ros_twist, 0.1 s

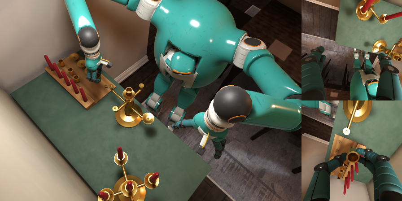R 382 -285 238, 0 0 -100, 97 24 0, 20, tips 0 -18 145, 12 19 146, -12 19 146. L 489 208 441, 0 0 -100, 0 -100 0, 126, tips 0 75 145, 12 -74 147, -12 -74 147. Base. Camera 746 138 1014, -44 -17 -88, -52 85 10

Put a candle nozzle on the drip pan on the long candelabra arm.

right_twist: {linear: {x: 0.079, y: 0.199, z: 0.100}, angular: {x: -0.01, y: 0.00, z: 0.57}}
right_gripper: {position: 0.005}
right_thumb: {thumb_x: 0.000, thumb_y: 0.000, thumb_z: 0.000}
right_index: {index_x: 0.000, index_y: 0.000, index_z: 0.000}
right_middle: {middle_x: 0.000, middle_y: 0.000, middle_z: 0.000}
left_twist: {linear: {x: 0.000, y: 0.000, z: 0.000}, angular: {x: 0.00, y: 0.00, z: 0.00}}
left_gripper: {position: 0.126}
left_thumb: {thumb_x: 0.000, thumb_y: 0.000, thumb_z: 0.000}
left_index: {index_x: 0.000, index_y: 0.000, index_z: 0.000}
left_middle: {middle_x: 0.000, middle_y: 0.000, middle_z: 0.000}
cmd_vel: {linear: {x: 0.000, y: 0.000}, angular: {z: 0.00}}
